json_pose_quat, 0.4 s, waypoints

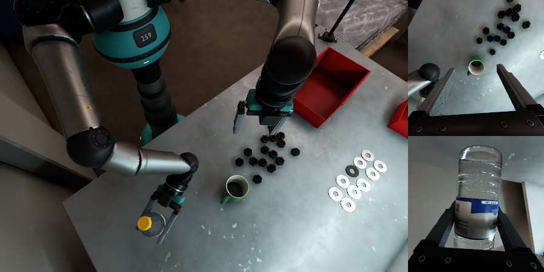R 459 -307 120, 33 -88 -33, 94 35 0, 63. L 459 59 331, 0 0 -100, 66 75 0, 80. Camera 553 -192 786, -32 28 -90, 64 77 2
{"right": {"position": [0.459, -0.307, 0.120], "rotation": [0.475, 0.468, 0.669, -0.329], "gripper": 0.063}, "left": {"position": [0.459, 0.059, 0.331], "rotation": [0.001, -0.355, -0.935, 0.000], "gripper": 0.080}}

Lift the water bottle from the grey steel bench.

{"right": {"position": [0.459, -0.306, 0.127], "rotation": [0.475, 0.468, 0.668, -0.330], "gripper": 0.053}}
